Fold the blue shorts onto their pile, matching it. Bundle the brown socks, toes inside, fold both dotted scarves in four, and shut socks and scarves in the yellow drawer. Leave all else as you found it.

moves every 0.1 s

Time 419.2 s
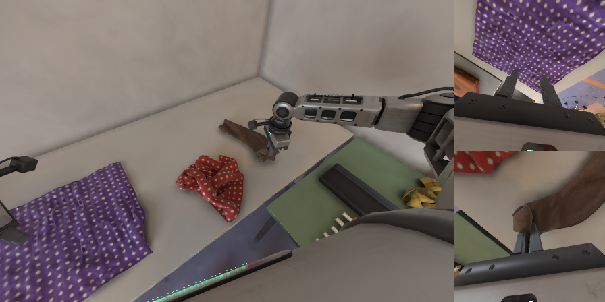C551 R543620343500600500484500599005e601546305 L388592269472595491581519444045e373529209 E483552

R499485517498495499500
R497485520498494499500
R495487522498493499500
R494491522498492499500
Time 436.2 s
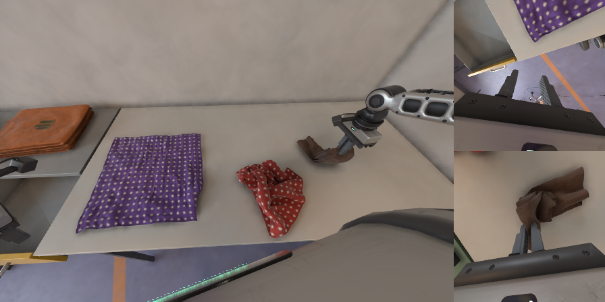C551 R606613341501600497482503598008e623531278 L388592268472595491581518444045e373529209 E483552

R495497519497491499500
R495500520497491499500
R493501521496491499500
R492503520496492499500e485511523
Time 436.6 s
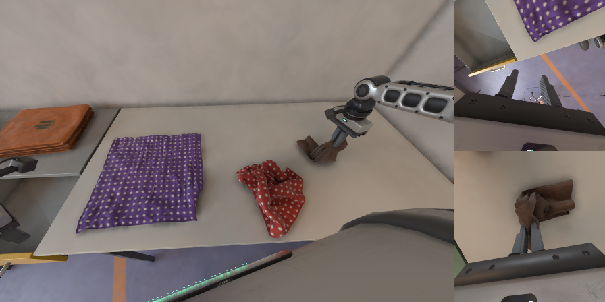C551 R603613349503600492468508595008e618537287 L388592268472595491581518444045e373529209 E483552

R492504520497492498500e484508523
R492504520497491498500
R492505520497491499500
R493507519497492499500
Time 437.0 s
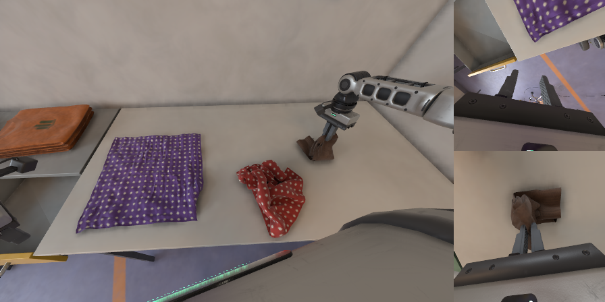C551 R600615358506599488457514589008e610541297 L388592268472595491581518444045e373529209 E483552

R493511517497493498500
R492514516498493498500
R493514514498493498500
R495513511499494499500
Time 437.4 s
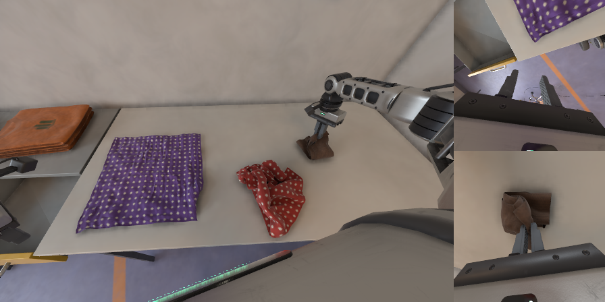C551 R597620365510598484448519583008e601545305 L388592268472595491581518444045e373529209 E483552

R496511508499496499500
R498508505
R499504503500499500500
hold
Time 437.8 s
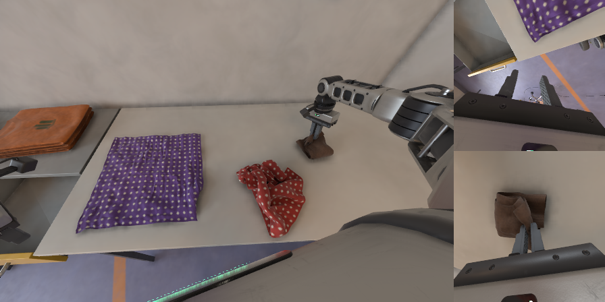C551 R596623367511598483445520581008e596548308 L388592268472595491581518444045e373529209 E483552

hold
hold
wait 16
R500503500501500500500
R500506500502501501500
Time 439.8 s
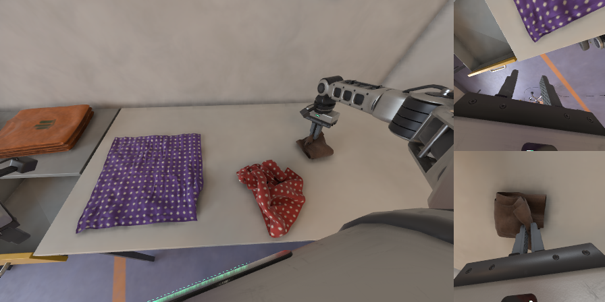C551 R596624367511598484445519581008e596548308 L388592268472595491581518444045e373529209 E483552

R500510499504502503500
R500513499506502504500
R501513499506502504500
R501512499505502504500
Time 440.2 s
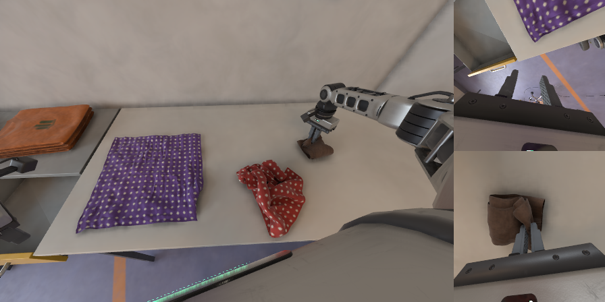C551 R596629367506599491447511584008e600549305 L388592268472595491581518444045e373529209 E483552

R500509499504502503500
R500507500503501501500
hold
hold
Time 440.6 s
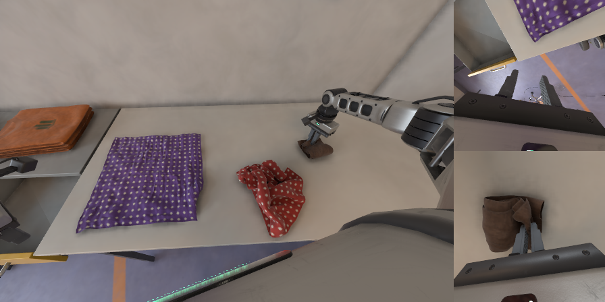C551 R596631367503600496448505585008e601550303 L388592269472595491581518444045e373529209 E483552

R500502499500500501500
hold
R500502499500500500500
hold
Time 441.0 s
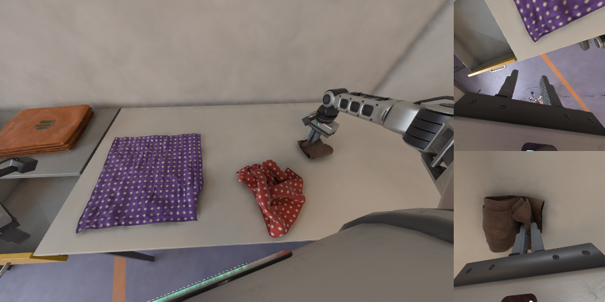C551 R596631367502600496448505585008e602550302 L388592268472595491581518444045e373529209 E483552

hold
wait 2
R503502499
R507502498500501499500
R512502496500502499500
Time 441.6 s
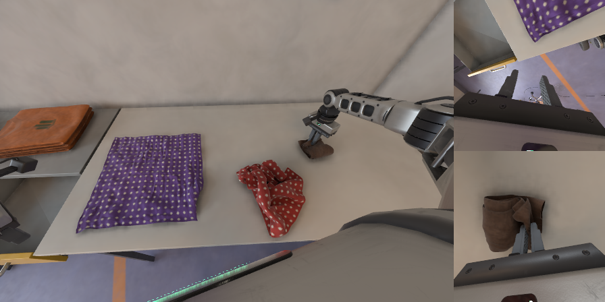C551 R597631367503600496449505586008e602550302 L388592268472596491581518444045e373529209 E483552

R517502495501503498500
R520502494501504498500
R521502493501504498500
R522501493501503498500
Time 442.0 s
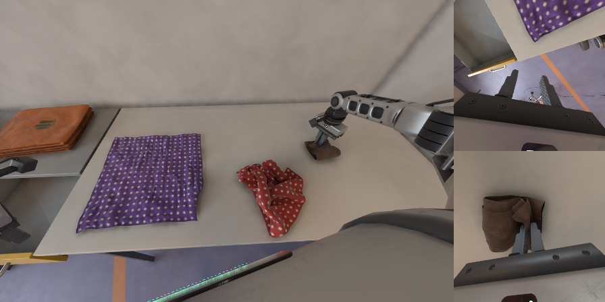C551 R604631364505600498453504588008e606549299 L388592269472596491581518444045e373529209 E483552

R523501494501503497500
R523502494501504497500
R522502493501504498500
R520502494501503498500
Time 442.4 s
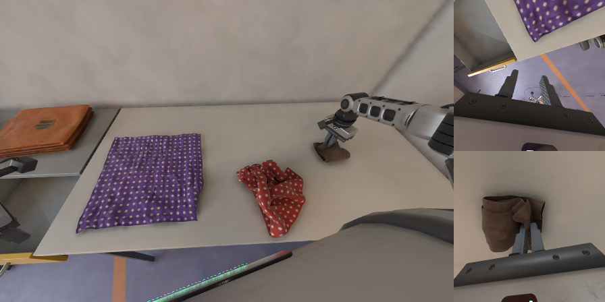C551 R613631362508600499458504591008e609547296 L388592268472596491581518444045e373529209 E483552

R517502495501503498500
R513502496
R509501497500502499500
R505502498
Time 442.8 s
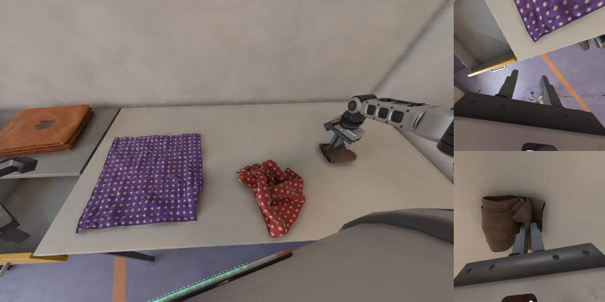C551 R619631360509600500461503592008e610547295 L388592269472596491581518444045e373529209 E483552

hold
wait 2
R501501500
R501500500500500500514
R501499499
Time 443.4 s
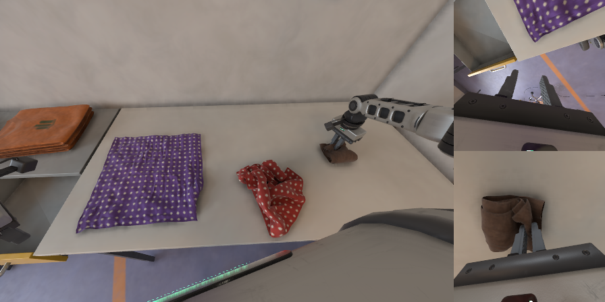C551 R619631360510600500462503592011e610547294 L388592268472595491581518444045e373529209 E483552

R500498499500500500506
R500498500
hold
R500499500
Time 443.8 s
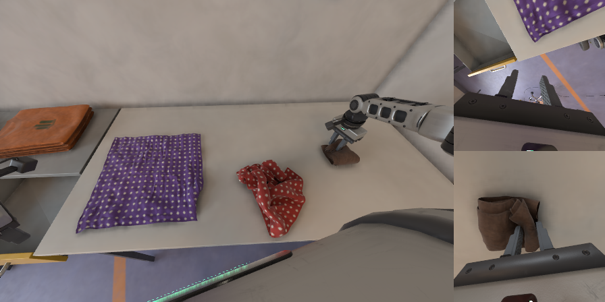C551 R619630360510600501462503592028e611546294 L388592268472595491581518444045e373529209 E483552

hold
hold
hold
hold
R500494500
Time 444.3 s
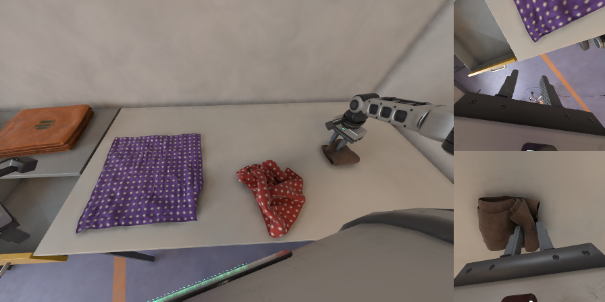C551 R619630360510600500462503592028e611546294 L388592268472595491581518444045e373529209 E483552

R500487500
R501480500
R500475500500500500505
R498474500501500501500
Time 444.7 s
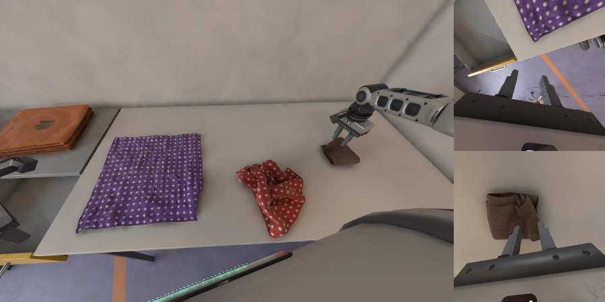C551 R619622360510600501462503592033e613542292 L388592268472595491581518444045e373529209 E483552

R495477498502500502505
R489481494502501504500
R482483491503502505505
R474485487503502505500
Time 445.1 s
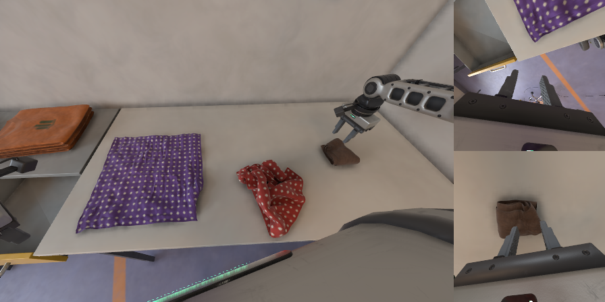C551 R613612357504600505463497593043e618537287 L388592268472595491581518444045e373529209 E483552

R469487483503502505503
R468491483503501505500
R471495484502501504500
R477498488501501503500
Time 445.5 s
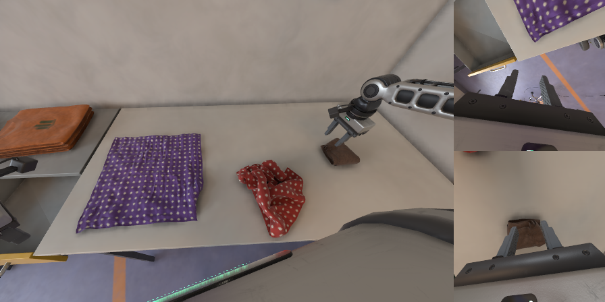C551 R600609350498600509466491593046e622532280 L388592268472595491581518444045e373529209 E483552

R484499491501501502500
R491500495
R497500499500500501503
hold
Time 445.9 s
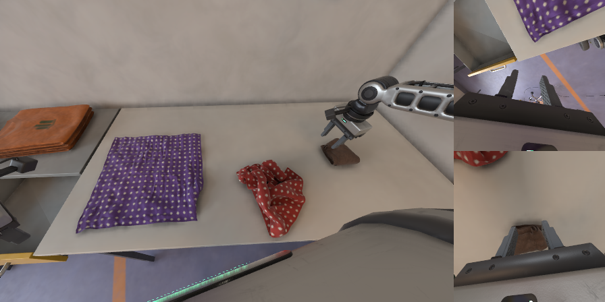C551 R597609349497599510466490594049e622531279 L388592268472595491581518444045e373529209 E483552

hold
hold
hold
R494500496499501500500
R487501493499503500497
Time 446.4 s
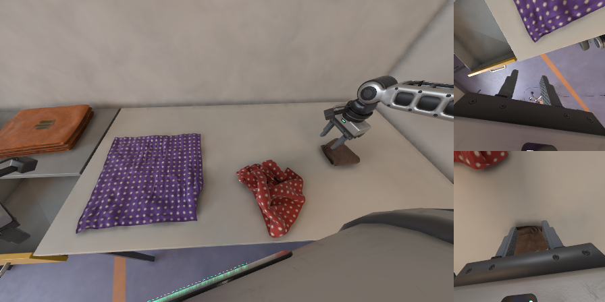C551 R596609348496600509467490594049e622532279 L388592268472595491581518444045e373529209 E483552

R479502489498505499500
R473503486497507499500
R468505484496509499500
R467507483496510499496
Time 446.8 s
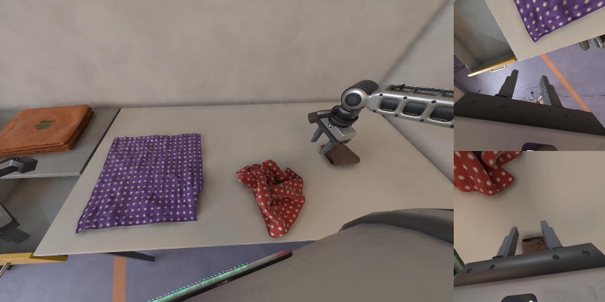C551 R583610341499600505478495598042e621533281 L388592268472595491581518444045e373529209 E483552

R468509483496510499500
R470511485496510500500e493507513
R472515487497508500500
R475518489499505500500
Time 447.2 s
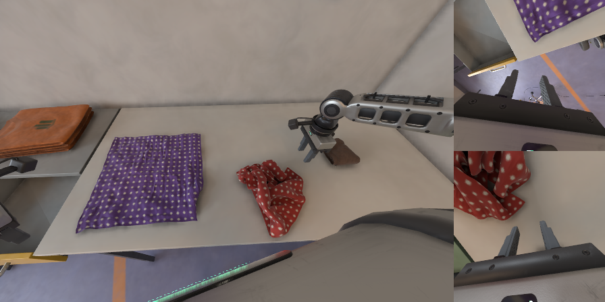C551 R570616335500600500491500600042e618537286 L388592268472595491581518444045e373529209 E483552

R479522489499503500500
R484522493500503500500
R488519496
R493513497500501500500
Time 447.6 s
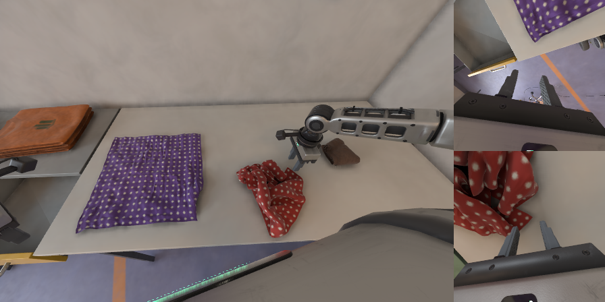C551 R564624332500600500494500600042e615542289 L388592268472595491581518444045e373529209 E483552

R497507498
hold
R500500500
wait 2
R500502500
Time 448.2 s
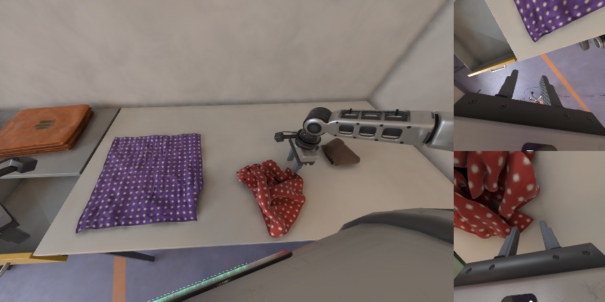C551 R563625332500600500495500600042e615542290 L388592268472595491581518444045e373529209 E483552

R500505500
R499509499
R499511499
R499512499
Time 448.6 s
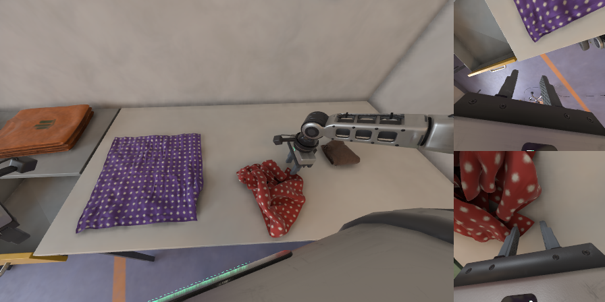C551 R563629332500600500495500600042e614544290 L388592268472595491581518444045e373529209 E483552

R500513499
R501512499
R500510500
R500507500
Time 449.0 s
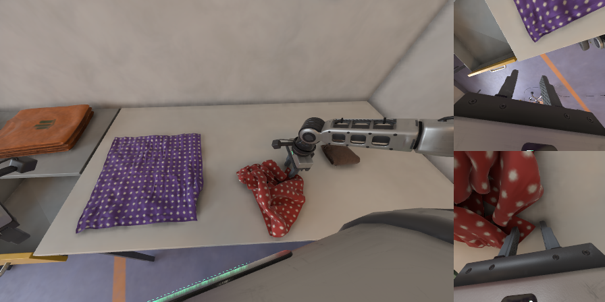C551 R563634332500600500495500600042e613546291 L388592268472595491581518444045e373529209 E483552

R500505500
hold
hold
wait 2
R500502500500500500491
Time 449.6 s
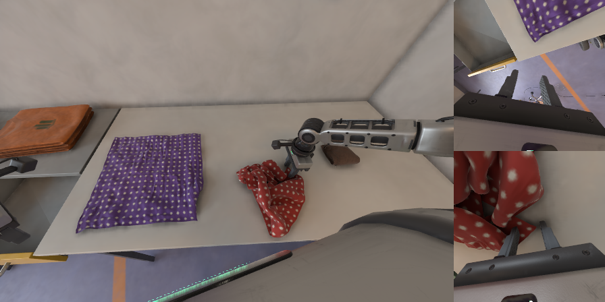C551 R563635332500600500495500600042e613546291 L388592269472595491581518444045e373529209 E483552

hold
hold
hold
R500502500501500500490
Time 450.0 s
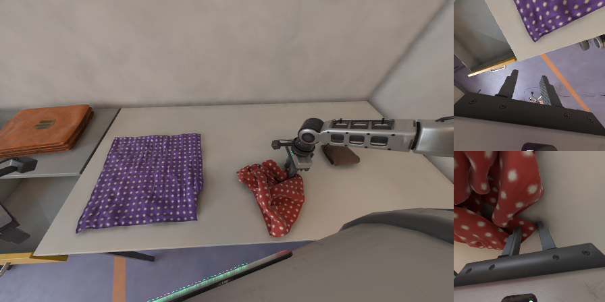C551 R563635332500600499495501600033e613546291 L388592269472595491581518444045e373529209 E483552

R500502500501500500490
hold
hold
R501502500500500500491
hold
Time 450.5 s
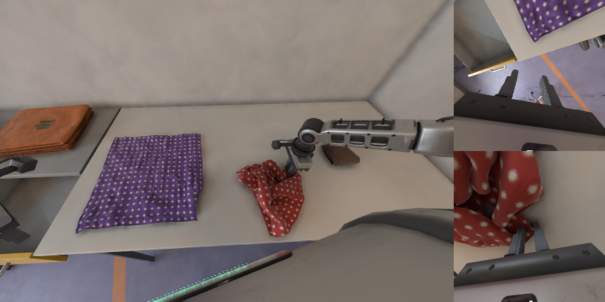C551 R563635332500600500495500600015e613546291 L388592269472595491581518444045e373529209 E483552

hold
hold
R500502500500500500494
hold
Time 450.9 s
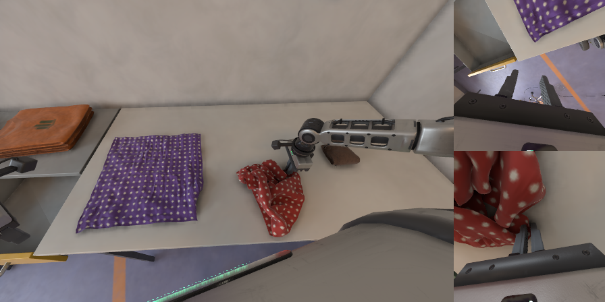C551 R563635332500600500495500600008e613546291 L388592269472595491581518444045e373529209 E483552

hold
hold
R501501500500500500495
hold
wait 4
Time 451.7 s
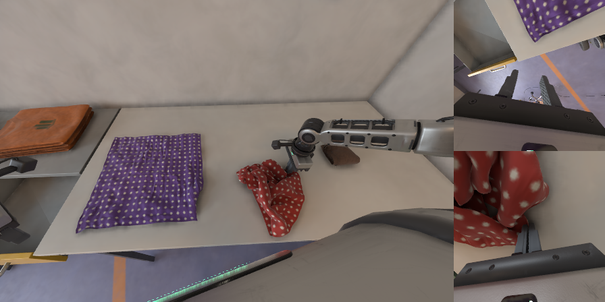C551 R563634332500600500495500600002e613546291 L388592268472595491581518444045e373529209 E483552

R500496500501500500500
R499489499
R498480500502500500500
R498473499503500500500
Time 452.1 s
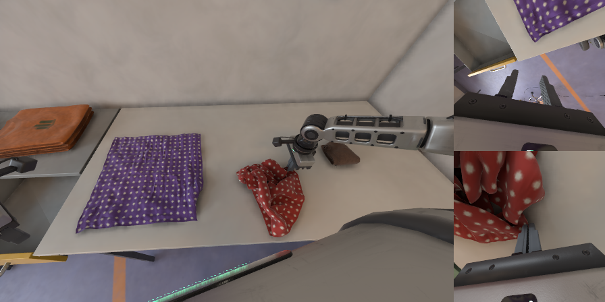C551 R563628331500600502495498600002e614544290 L388592268472595491581518444045e373529209 E483552

R498467499504501500500
R497465499504500501500
R497469499504500501500
R497474499503500500500
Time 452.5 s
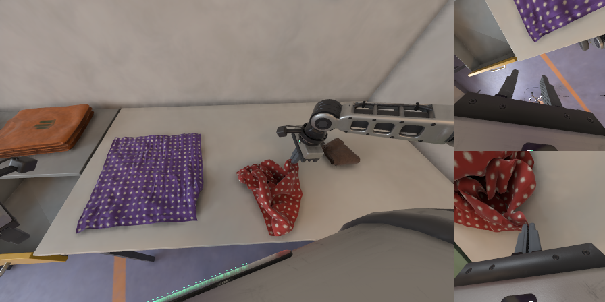C551 R562616331499600508495492600002e618539286 L388592268472595491581518444045e373529209 E483552

R498481500502500500500
R499487500
R500494500
hold
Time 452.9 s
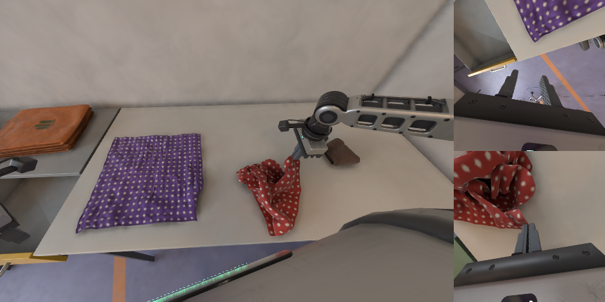C551 R561610331499600510495490599002e619537285 L388592268472595491581518444045e373529209 E483552

hold
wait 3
R498494500502500500500 L502499503501501499500
R495486500503500500500 L505497506502503497500
R492476501505499500500 L508494511503506494500
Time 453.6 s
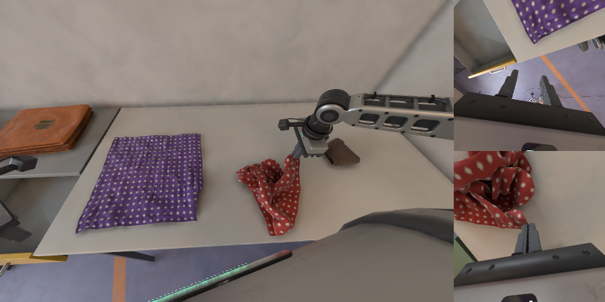C551 R560607331499599512495488599002e619536285 L389591270473596493580518443045e373529209 E483552

R490469502506499501500 L511493515505508493500
R489463502507499501500 L513492517506508492500
R488460502508499500500 L515490519506509491503
R487459502508499500500 L516489520506510490500
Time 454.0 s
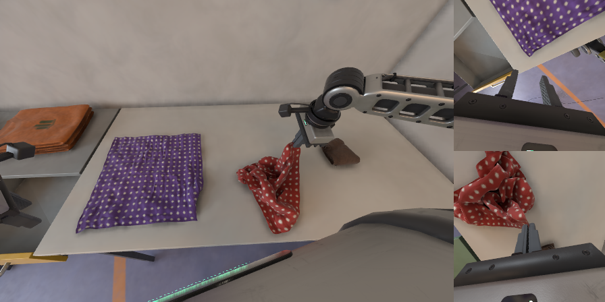C551 R555592332498597522494478597002e619533284 L394588277485599503574513434046e373528210 E483552

R486459502508499501500 L517490520506510490500
R486459503508499501500 L517490520506509491500
R487458503508499501500 L518490520506509491500
R487458503508498501500e494493511 L518490521506510490500
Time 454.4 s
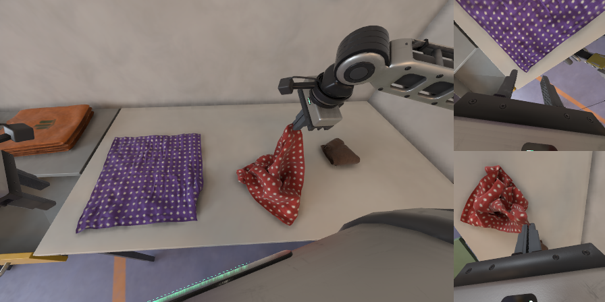C551 R550573333497594534493466594002e618532288 L402583286500599513566509425048e373527212 E483552

R487459503509498500500 L518490521507510490503
R486459503509499500500 L519489521507508490500
R486458504509499501500 L520489521506506489500
R486457506510499501500 L520489522505504489500
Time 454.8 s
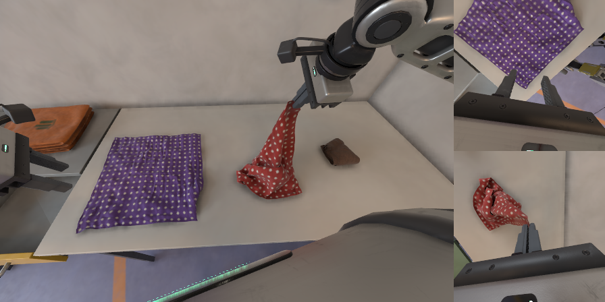C551 R545558334496589545491455589002e613530294 L409580294515597520558508419051e373527217 E483552

R486457508511499502500 L521488522505503489500
R485457510511499502500 L522488523505503488500
R485457511511499501500e483485518 L522488524506502488503
R485457512511499501500e485477513 L522488524506502488500e501498516
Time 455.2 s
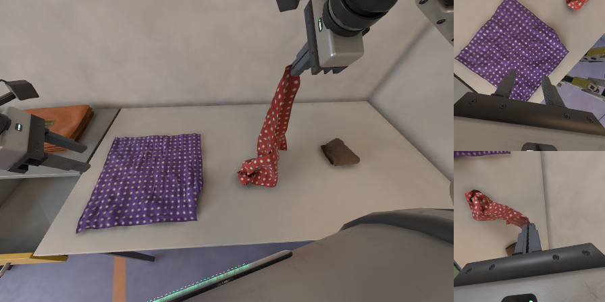C551 R537536338493580560491440579002e606525303 L419574305534590527555504416054e373527223 E483552

R485457512511499501500e489472508 L523487523505503488500
R487457512511499502500e488474506 L523487523505503489500
R488457512510498502500e489476504 L523489522505503489500
R489458511510498501500e489478503 L523489521506502488500
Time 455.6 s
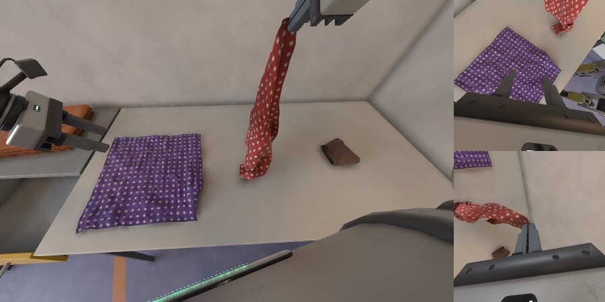C551 R532518343490570571491428569002e601514306 L430568315550581531551501414054e374527231 E483552

R490458509511499501500 L523489520506502488503
R491459507510499502500 L523490518505502490500
R492460507509499502500e493479498 L523490518504502492504
R493461507508499501500e494479497 L523491517504502493500
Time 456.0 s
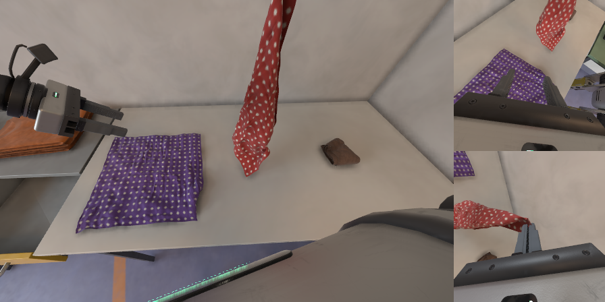C551 R528500346487559580491419558002e596505306 L440564323563570535549500413058e376529238 E483552

R494460506508498501500e492483499 L523490517504501493500
R494461506508498502500e491487500 L523491516504501493500
R494461506509499502500e491487500 L523492515504501493500
R495462505509499501500e491487499 L524492514504501493500
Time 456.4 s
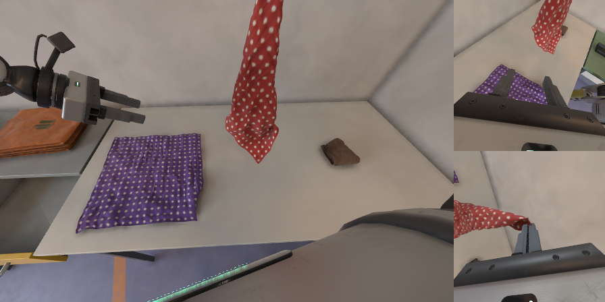C551 R525485349485550585492413549002e592498306 L448560329569562537547500412058e379531245 E483552

R496463504508499501500 L523492514504501493503
R497468504507499502500 L521493512503501494500
R497473503506499502500 L518494510503501495500
R498480502505499501500 L513496507502501496500
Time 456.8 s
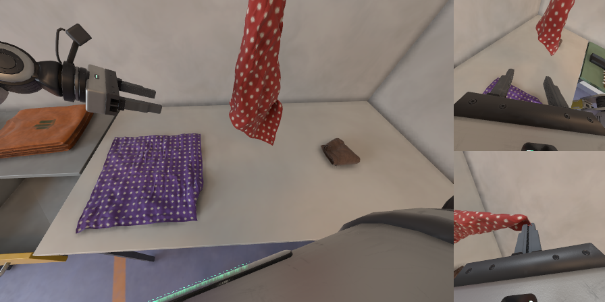C551 R524469351482539590493408539002e588493306 L459557335576552539545500411061e381533251 E483552

R499487501 L508498504
R500493501502500500500 L504498502501500499500
hold
hold
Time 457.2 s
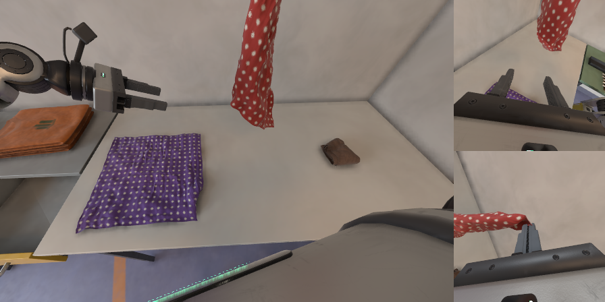C551 R523465351482536591493407536002e588492306 L461556337577550539545500411061e382534253 E483552

hold
hold
hold
hold
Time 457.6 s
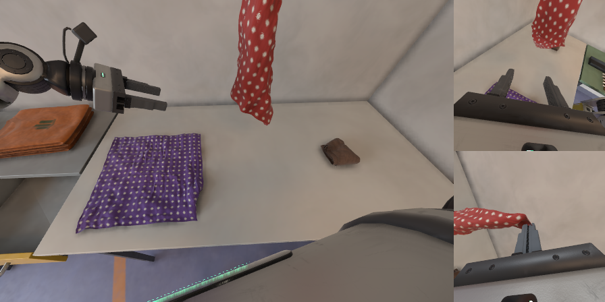C551 R523465351482536591493407536002e588492306 L461556336577550539545500411061e382534253 E483552

hold
hold
hold
hold
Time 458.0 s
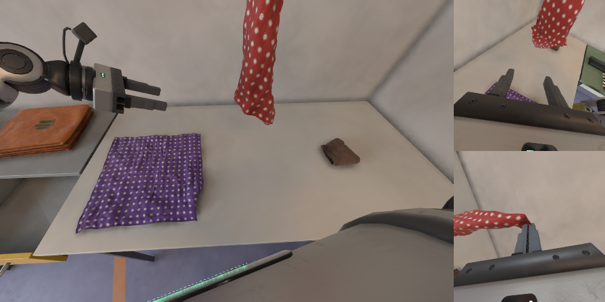C551 R523465351482536591493407536002e588492306 L461556336577550539545500411061e382534253 E483552

hold
hold
hold
hold
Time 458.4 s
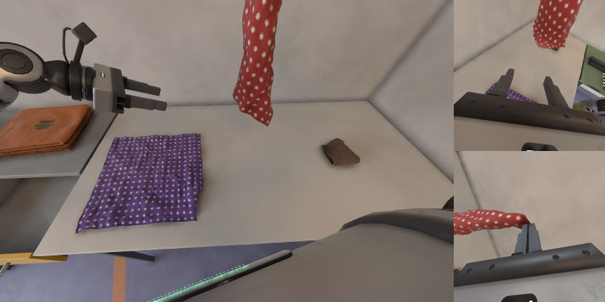C551 R523465351482536591493407536002e588492306 L461556336577550539545500411061e382534253 E483552

hold
hold
hold
hold
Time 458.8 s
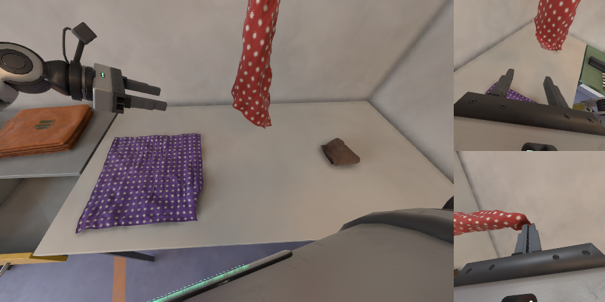C551 R523465351482536591493407536002e588492306 L461556336577550539545500411061e382534253 E483552

hold
hold
hold
hold
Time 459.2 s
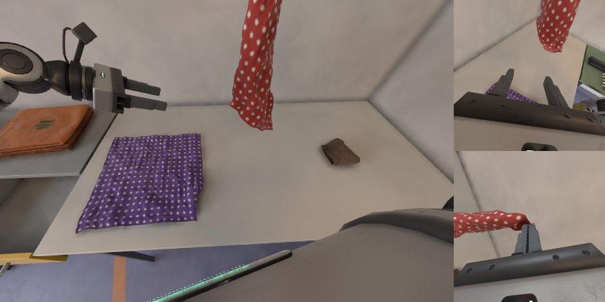C551 R523465351482536591493407536002e588492306 L461556336577550539545500411061e382534253 E483552

hold
hold
hold
hold
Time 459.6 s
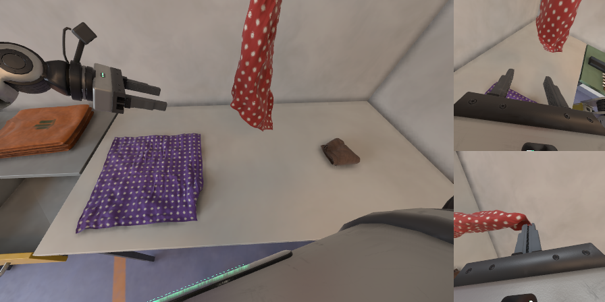C551 R523465351482536591493407536002e588492306 L461556336577550539545500411061e382534253 E483552

hold
hold
hold
hold
